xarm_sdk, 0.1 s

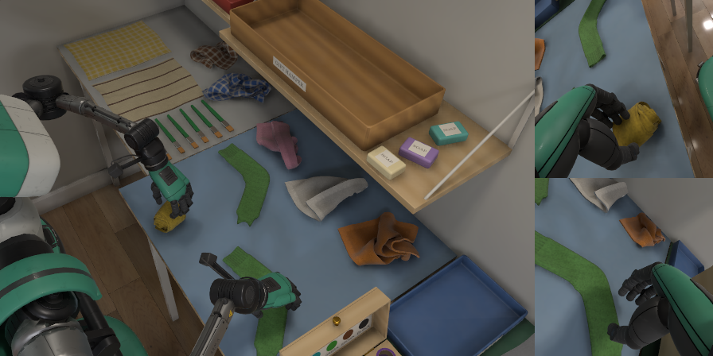R 463 -326 83, 0 0 -100, 99 11 0, 42, tips 15 18 124, 21 75 125, 4 76 125, -13 76 122, -27 78 109. L 415 64 55, -7 23 -97, -30 92 24, 36, tips 15 -21 124, 21 -73 125, 4 -72 125, -13 -73 122, -28 -75 110. Base. Camera 144 -751 1092, 39 54 -75, 82 -58 1
right.set_servo_cartesian([462.7, -325.7, 83.2, 180.0, 0.2, 96.4])
right.set_gripper_position(376)
right.move_thumb(15.1, 17.8, 124.4)
right.move_index(21.1, 75.1, 125.2)
right.move_middle(4.1, 75.6, 125.0)
right.move_ring(-12.8, 75.8, 121.8)
right.move_little(-27.5, 77.8, 109.2)
left.set_servo_cartesian([414.7, 63.8, 55.2, 165.9, 0.0, -162.1])
left.set_gripper_position(321)
left.move_thumb(15.0, -21.1, 124.2)
left.move_index(21.0, -72.6, 125.5)
left.move_middle(3.9, -72.3, 125.2)
left.move_ring(-12.5, -73.4, 121.7)
left.move_little(-27.9, -74.7, 109.5)
base.move(0.0, 0.0, 0.0)

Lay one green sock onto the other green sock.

right.set_servo_cartesian([462.7, -325.7, 83.3, 179.9, 0.2, 96.4])
right.set_gripper_position(377)
right.move_thumb(15.4, 18.4, 124.4)
right.move_index(21.1, 75.8, 125.2)
right.move_middle(4.1, 75.5, 125.0)
right.move_ring(-12.9, 75.6, 121.8)
right.move_little(-27.5, 77.6, 109.2)
left.set_servo_cartesian([414.9, 63.7, 56.9, 165.9, 0.1, -162.1])
left.set_gripper_position(335)
left.move_thumb(15.2, -21.0, 124.2)
left.move_index(21.0, -72.9, 126.1)
left.move_middle(3.9, -73.3, 125.2)
left.move_ring(-12.5, -74.4, 121.7)
left.move_little(-27.9, -74.9, 109.5)
